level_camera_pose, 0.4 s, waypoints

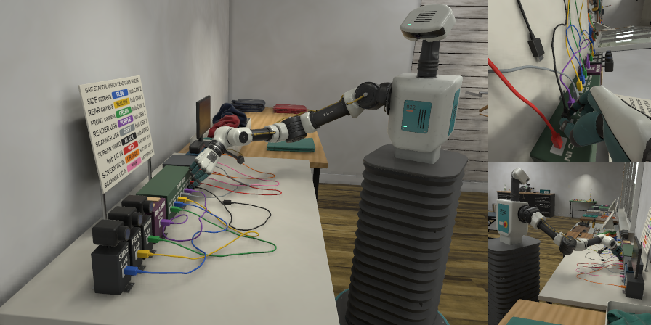R -175 471 1303, -66 75 -4, 4 -1 -100, 0, tips 23 44 120, 14 71 127, 7 45 63, -10 44 55, -22 42 51. Base. Camera 1325, 1 28 96, 100 -2 0
R456618576434575496504499400000t500500500i500500500m500500500r500500500l500500500 B500500500

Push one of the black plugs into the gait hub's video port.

R456618576433574504493500400000t498524487i510450476m500500501l501500499
